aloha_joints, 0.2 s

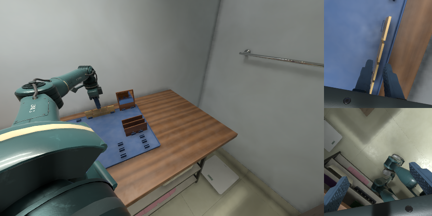R joints -19 130 36 113 -52 85 90, 370 -278 270, -1 -1 -100, -76 -65 1, 110. L joints 85 84 -88 43 -88 88 -65, 311 750 82, 0 0 -100, 40 92 0, 20. Torso joints 308. Base. Head 40 34. Camera 97 57 475, 63 53 -56, 64 -77 0
[1.491, 1.471, -1.535, 0.744, -1.544, 1.536, -1.136, 0.18, -0.335, 2.267, 0.625, 1.975, -0.902, 1.485, 1.576, 1.00, 0.308, 0.000, 0.000, 0.000, 0.699, 0.593]

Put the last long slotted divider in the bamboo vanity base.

[1.452, 1.467, -1.548, 0.738, -1.509, 1.498, -1.140, 0.18, -0.336, 2.267, 0.624, 1.976, -0.902, 1.485, 1.577, 1.00, 0.308, 0.000, 0.000, 0.000, 0.699, 0.594]
